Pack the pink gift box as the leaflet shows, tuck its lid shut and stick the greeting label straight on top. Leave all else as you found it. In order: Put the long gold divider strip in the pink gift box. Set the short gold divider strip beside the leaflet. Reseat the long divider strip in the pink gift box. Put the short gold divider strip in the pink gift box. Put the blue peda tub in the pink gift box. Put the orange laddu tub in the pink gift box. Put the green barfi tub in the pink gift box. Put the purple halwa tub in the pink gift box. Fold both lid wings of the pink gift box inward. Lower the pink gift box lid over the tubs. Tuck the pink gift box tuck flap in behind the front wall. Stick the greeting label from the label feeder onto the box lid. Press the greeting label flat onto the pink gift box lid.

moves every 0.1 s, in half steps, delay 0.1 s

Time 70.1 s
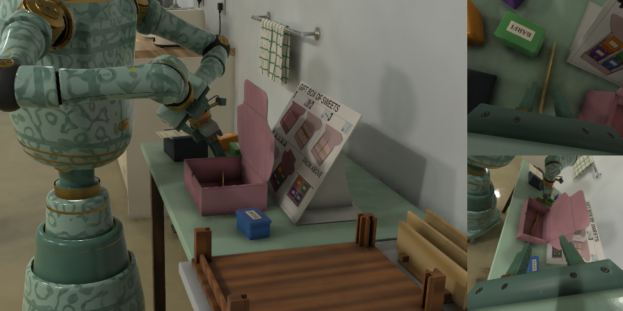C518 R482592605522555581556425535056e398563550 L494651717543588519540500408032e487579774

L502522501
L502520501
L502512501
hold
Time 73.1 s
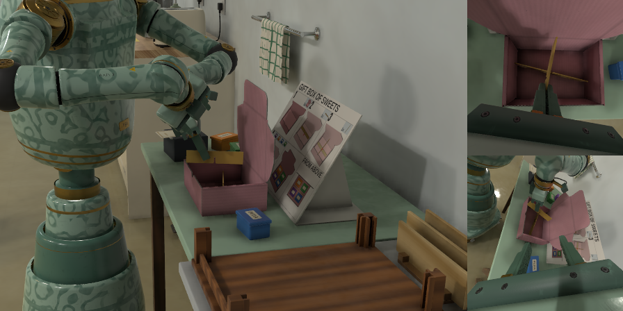C518 R482592605522555581556425535056e398563550 L486633661545589503501502400002e492581726

hold
hold
hold
hold
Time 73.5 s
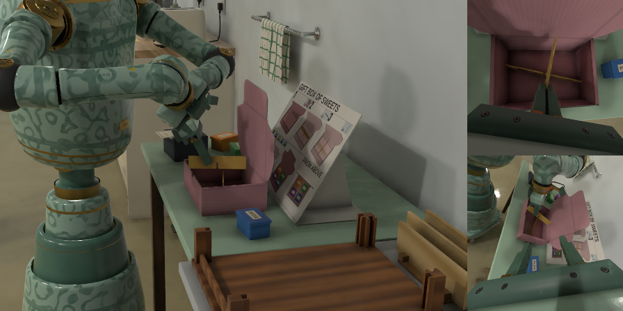C518 R482592605522555581556425535056e398563550 L487635659547588499499500400002e491582726

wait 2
L513502500
L525506497
L522518498
L511530499
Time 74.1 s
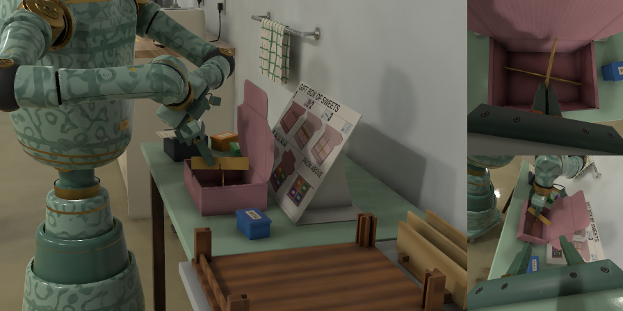C518 R482592605522555581556425535056e398563550 L490636659547588500499500400002e491582727

L503536500
L499534502
L499520502
hold
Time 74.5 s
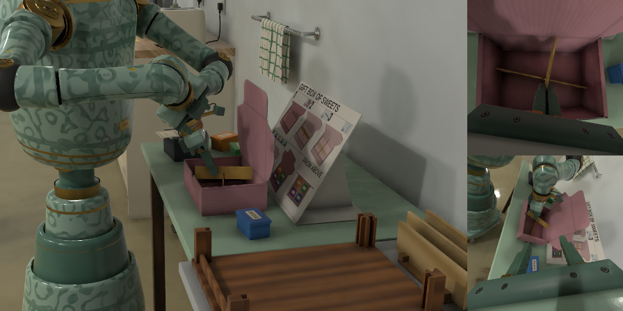C518 R482592605522555581556425535056e398563550 L491643659547588500499500400002e489586728

hold
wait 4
L499502502
L499504504
L498506506
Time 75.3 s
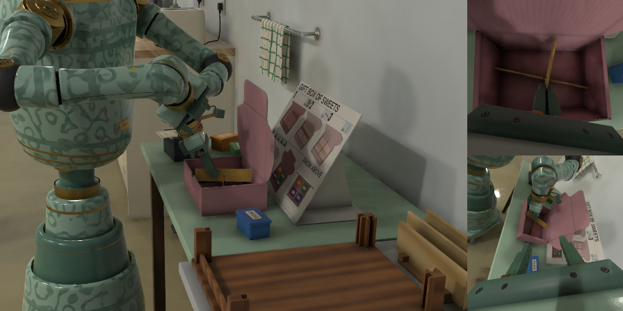C518 R482592605522555581556425535056e398563550 L491643659547588499499500400002e489586728

L498506506
hold
hold
hold
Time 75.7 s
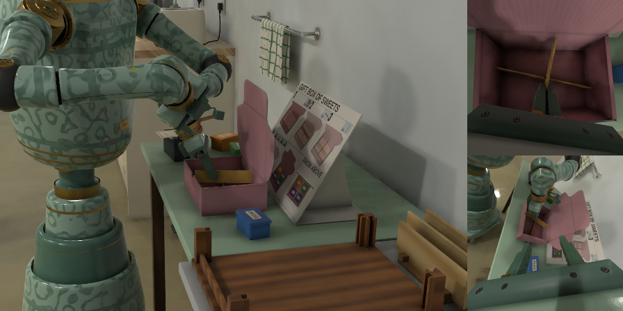C518 R482592605522555581556425535056e398563550 L491644660547588499499500400002e489586729

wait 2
L500502500
L500506500
L500508500
L500506500
L499504502
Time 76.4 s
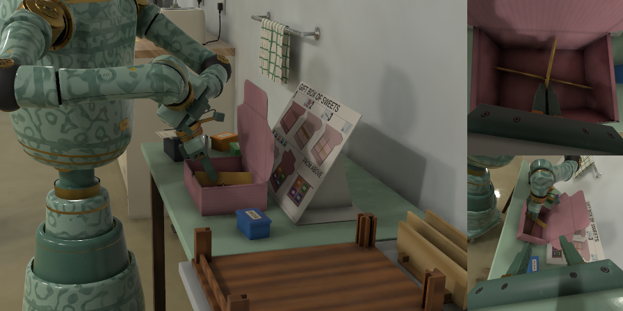C518 R482592605522555581556425535056e398563550 L491646660547588499499500400002e489587729

hold
hold
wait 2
L500504500
L500508500
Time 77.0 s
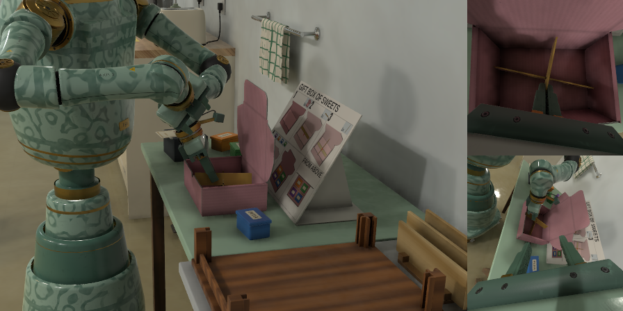C518 R482592605522555581556425535056e398563550 L491646660547588499499500400002e488587729

L498510499
L498508499
L499508502
L499510502
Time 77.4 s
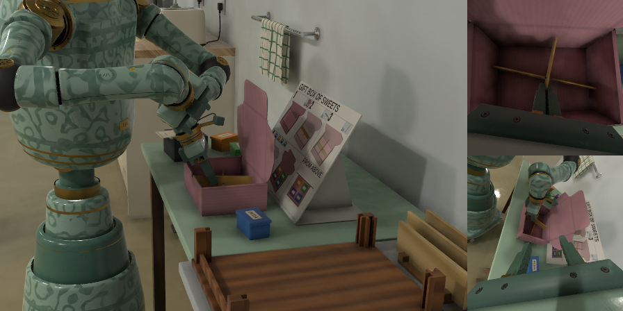C518 R482592605522555581556425535056e398563550 L491648659547588499499500400002e488588728

L499510502
L500508500
hold
hold
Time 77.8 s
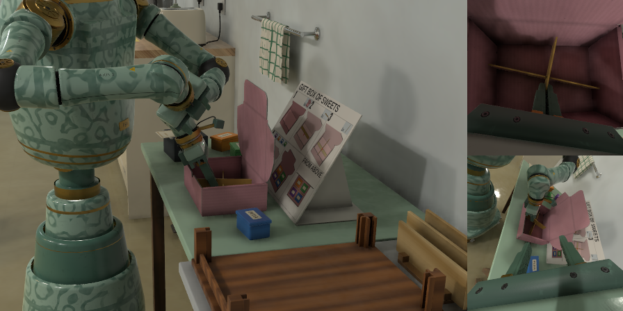C518 R482592605522555581556425535056e398563550 L491650660547588500499500400002e487589729

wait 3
L500506500
L499512502
L499514502
L499514502
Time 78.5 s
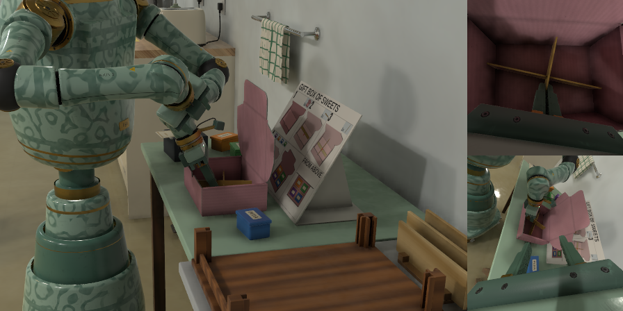C518 R482592605522555581556425535056e398563550 L491652660547588500499500400002e487590729

L498510499500494500500
L500504497500488500500
L498500496500484500500
L501500496500482500500
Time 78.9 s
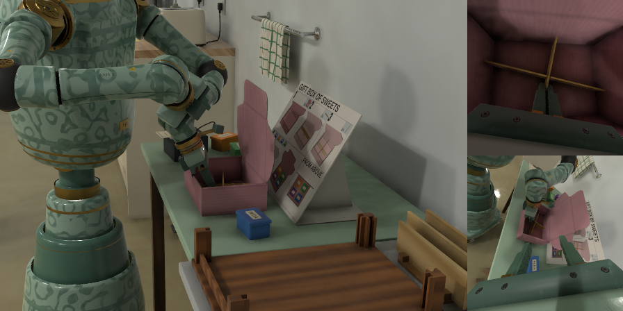C518 R482592605522555581556425535056e398563550 L491654659547588501503500400002e486591727

L500500497500484500500
L500500497500486500500
hold
hold
